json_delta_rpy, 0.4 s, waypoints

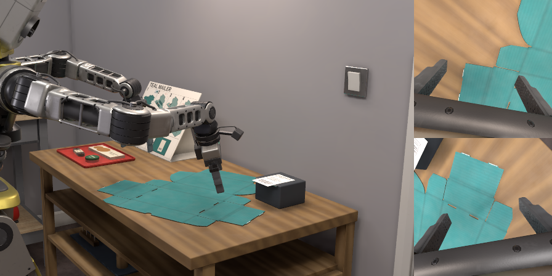R 520 -370 937, 34 6 -94, -54 -81 -25, 110. L 515 109 928, 13 5 -99, 38 -93 0, 110. Base. Camera -422 -1635 1423, 56 79 -23, 82 -58 1

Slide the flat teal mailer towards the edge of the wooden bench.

{"right": {"position": {"x": 83.3, "y": 75.0, "z": -10.3}, "rotation": {"roll": -21.3, "pitch": -8.7, "yaw": 15.6}}, "left": {"position": {"x": -0.1, "y": 0.1, "z": -0.1}}}
